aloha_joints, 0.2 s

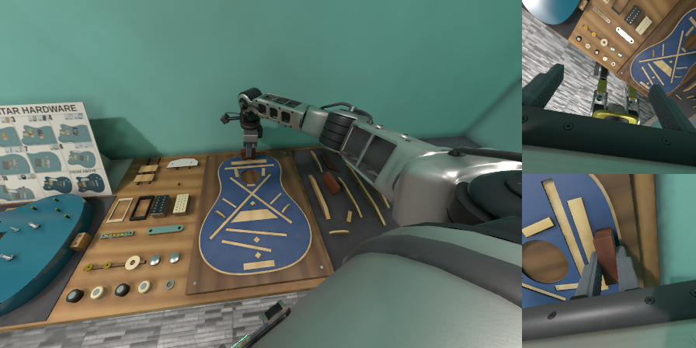R joints 68 32 -67 54 -110 82 -46, 593 -274 57, 9 5 -100, 91 -42 6, 19. L joints 148 15 -132 59 146 -105 30, 458 159 497, 0 0 -100, 0 -100 0, 110. Torso joints 421. Base. Head -31 46. Camera 109 -41 492, 59 -35 -72, -51 -86 0
[2.586, 0.261, -2.305, 1.022, 2.549, -1.838, 0.518, 1.00, 1.193, 0.550, -1.174, 0.949, -1.927, 1.436, -0.805, 0.17, 0.421, 0.000, 0.000, 0.000, -0.539, 0.810]

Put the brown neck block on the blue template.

[2.586, 0.261, -2.305, 1.022, 2.549, -1.838, 0.518, 1.00, 1.193, 0.539, -1.167, 0.922, -1.910, 1.440, -0.822, 0.00, 0.421, 0.000, 0.000, 0.000, -0.537, 0.808]
